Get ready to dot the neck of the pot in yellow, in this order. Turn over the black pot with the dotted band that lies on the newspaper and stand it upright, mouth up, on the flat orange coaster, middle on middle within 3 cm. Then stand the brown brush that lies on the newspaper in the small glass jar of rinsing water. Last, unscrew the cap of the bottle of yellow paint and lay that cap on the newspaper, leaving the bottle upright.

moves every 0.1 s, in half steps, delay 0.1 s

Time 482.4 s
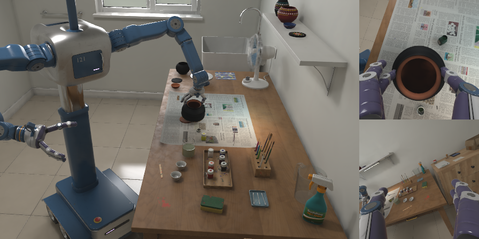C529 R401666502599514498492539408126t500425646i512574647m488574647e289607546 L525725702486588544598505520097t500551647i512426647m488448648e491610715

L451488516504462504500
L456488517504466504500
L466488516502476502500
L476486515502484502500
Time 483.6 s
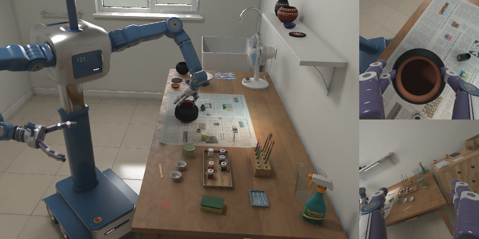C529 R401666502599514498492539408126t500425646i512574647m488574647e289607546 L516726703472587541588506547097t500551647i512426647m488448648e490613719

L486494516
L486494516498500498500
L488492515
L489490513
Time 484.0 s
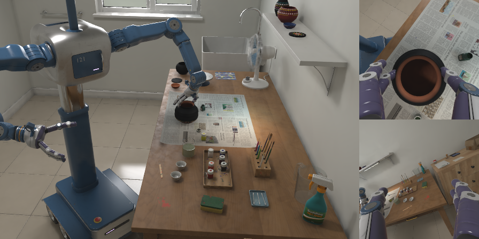C529 R401666502599514498492539408126t500425646i512574647m488574647e289607546 L515727704474588539588505547097t500551647i512426647m488448648e489614722

hold
hold
hold
L490490515
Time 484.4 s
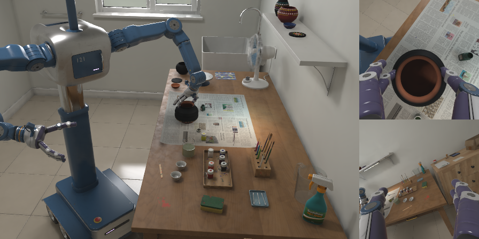C529 R401666502599514498492539408126t500425646i512574647m488574647e289607546 L515727704474588539588505546097t500551647i512426647m488448648e489614721

Lt500495501m500510501
Lt500506502m500498502
Lt500515501m500487501
Lt500522498m500483499
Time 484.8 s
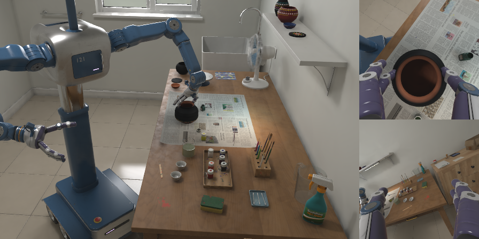C529 R401666502599514498492539408126t500425646i512574647m488574647e289607546 L515727704474588539588505546102t500555648i512426647m488446649e489614721

Lm500485498
Lt500509498m500489498
Lt500503499
hold
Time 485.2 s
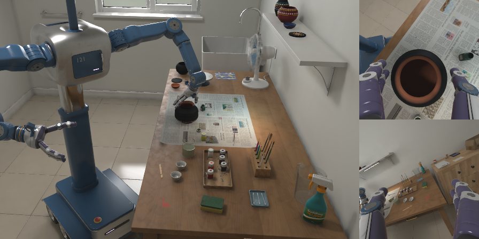C529 R401666502599514498492539408126t500425646i512574647m488574647e289607546 L515727704474588539588505546126t500574646i512426647m488427647e489614721

L491486513t500495500i500506500m500506500
L495474509t500488500i500512500m500512500
L500458502t500489500i500512500m500511500
L511438489498502500500t500491499i500511499m500510499
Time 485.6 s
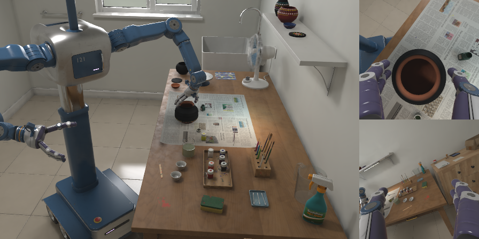C529 R401666502599514498492539408126t500425646i512574647m488574647e289607546 L516725703474588539588505546114t500566646i512435647m488435647e489614722

L522422477496508498500t500493500i500511500m500510500
L533416470494514499500t500494500i500511500m500511500
L542418465492520499500t500494500i500512500m500511500
L548420460492522497500t500493499i500512496m500511498
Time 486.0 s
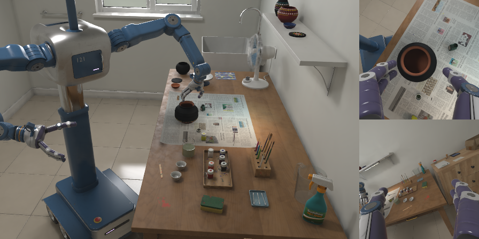C529 R401666502599514498492539408126t500425646i512574647m488574647e289607546 L524711695478590538592506539092t500557646i512449647m488448647e488609722

L550420460491520495500t500493500i500512492m500511494
L554420464491520495500t500492500i500514485m500512488
L559422467493518495500t500491498i500512488m500512486
L563426469493516493500t500491494i500510492m500511490
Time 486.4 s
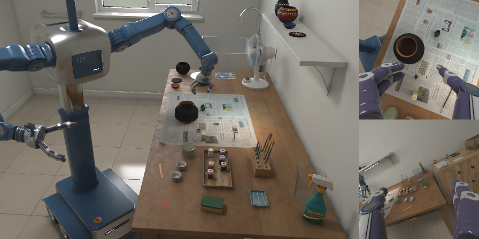C529 R401666502599514497492539408126t500425646i512574647m488574647e289607546 L537696684487593535597505523066t500548646i512467635m488464638e489597712

L567432470493516493500t500491490i500509497m500510495
L573436472493516491500t500489486i500512499m500510498
L575440473493514489500t500489490i500505500m500511500
L577444473490514487500t500491494i500505500m500505500
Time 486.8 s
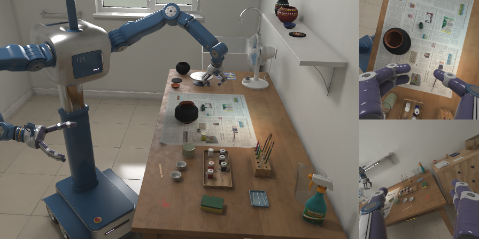C529 R401666502599514497492539408126t500425646i512574647m488574647e289607546 L554682675497595531599500511039t500534633i512479630m488476631e489590698

L577448473488516487500t500494498i500503500m500505500
L573452474485518488500t500495500i500503500
L569452474482520486500t500494500
L550460480482518486500t500493500
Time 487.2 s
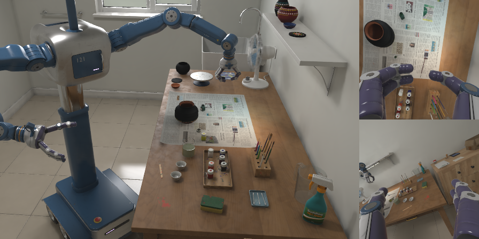C529 R401666502599514497492539408126t500425646i512574647m488574647e289607546 L572672666508597521600492499026t500526630i512482630m488482631e491592686

L535466486483516488500t500494500
L521470492485514492500t500500499
L514472496489514491500t500498499i500503499m500503499
L504478500491510493500t500498500i500501500m500501500
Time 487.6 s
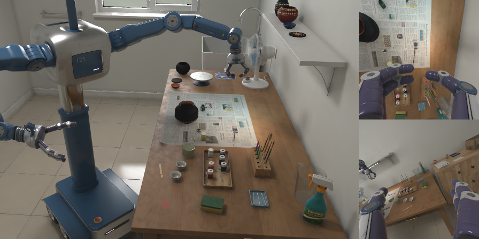C529 R401666502599514497492539408126t500425646i512574647m488574647e289607546 L584665660518598506598483486020t500521629i512483630m488483630e492597681

L494486503493504495500t500497499i500502499m500502499
Lt500498500i500499500m500499500
L481496512500500498500
Lt500500501i500499501
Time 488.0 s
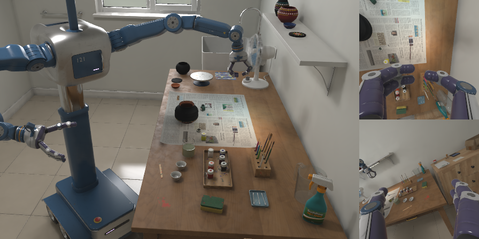C529 R401666502599514498492539408126t500425646i512574647m488574647e289607546 L586663659520598503597481484017t500518629i512484630m488484630e493597681

L481498512
L481498510500498500500
L479500510
hold
